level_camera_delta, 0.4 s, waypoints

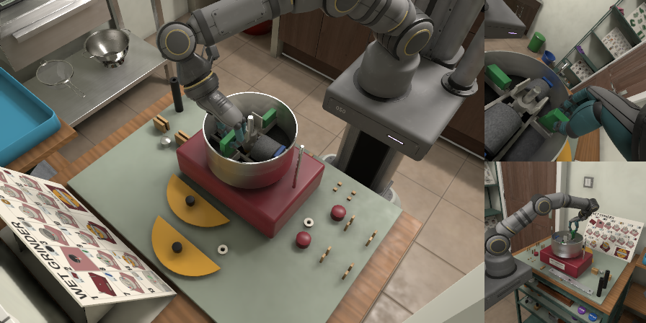R -22 599 494, 0 100 0, 76 0 -65, 10, tips 12 27 104, 21 49 106, 6 49 106. Base. Camera 828, 0 81 59, 100 0 0

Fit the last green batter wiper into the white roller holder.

R501509501501501501490t500509498i499496499m499496499 B500500500
